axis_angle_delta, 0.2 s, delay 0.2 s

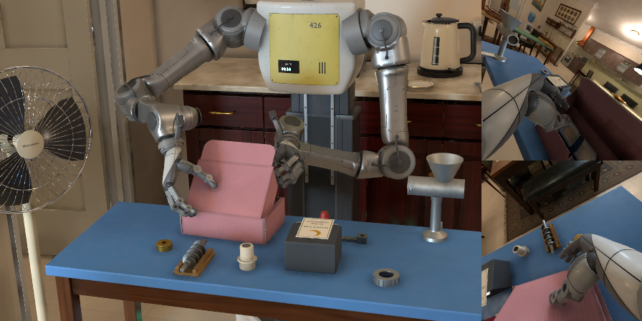R 681 -120 109, -5 80 -59, 75 -36 -55, 75, tips 11 5 134, 25 96 136, 7 96 135, -11 97 131. L 532 16 125, 84 -40 -35, -44 -90 -3, 11, tips 16 -37 134, 25 -63 136, 7 -65 135, -11 -65 131. Base. Camera 2389 619 854, -89 -33 -33, -33 94 -4

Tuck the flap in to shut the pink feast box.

right position: 0.0 0.0 0.0; rotation: -0.42 -0.90 0.14 0.1; gripper: 7.5; thumb: 0.0 0.0 -0.1; index: 0.0 0.0 0.0; middle: 0.0 0.0 0.0; ring: 0.0 0.0 0.0
left position: -1.6 -2.4 0.6; rotation: 0.92 -0.01 -0.39 17.6; gripper: 0.0; thumb: 0.1 -0.6 0.0; index: -0.1 0.8 0.0; middle: 0.0 0.8 0.0; ring: 0.0 0.8 0.0
base: 0.0 0.0 0.0
